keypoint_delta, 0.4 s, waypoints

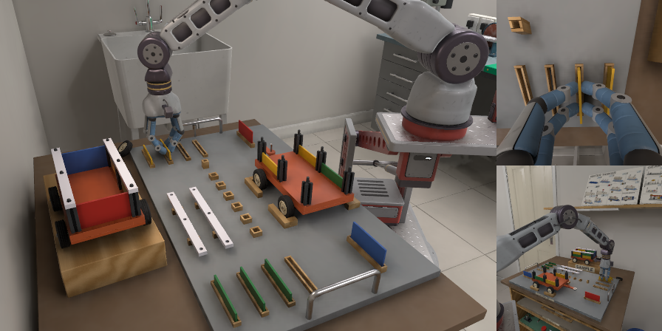R -217 495 1001, 0 100 0, -91 0 -42, 0, tips 18 -7 146, 18 9 147, -18 10 147, -18 -7 147. Base. Camera 546, 0 48 87, 100 -1 0

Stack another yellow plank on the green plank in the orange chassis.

R563446464496500501504500504t500527484i500463475m500462477r500532477
